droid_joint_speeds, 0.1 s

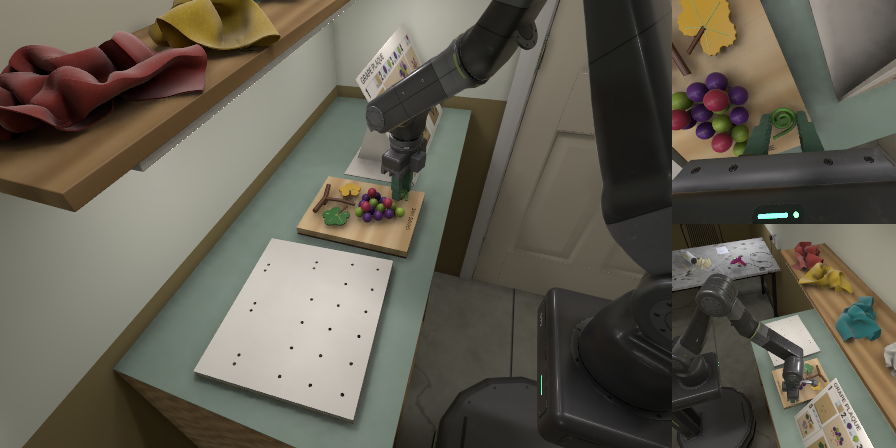R joints 25 44 86 0 49 -7, 493 -275 42, 1 0 -100, -32 -95 0, 31. Torso joints 472. Base. Camera 356 394 583, 31 -66 -69, -93 -37 -6

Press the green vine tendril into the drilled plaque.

[0.00, 0.00, 0.01, 0.00, -0.01, 0.00, 1.00, -0.002, 0.000, 0.000, 0.00]
